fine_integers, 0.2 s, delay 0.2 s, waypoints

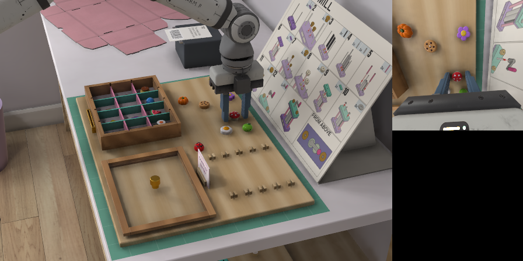R 751 44 26, -1 0 -100, 100 -3 -1, 37. Base. Camera 281 -1076 795, 26 79 -56, 95 -32 -1
75070,4438,2634,-22463,-21872,118,3665,0,0,0

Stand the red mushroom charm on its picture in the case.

75062,4445,2593,-22465,-21872,116,1865,-47,0,0
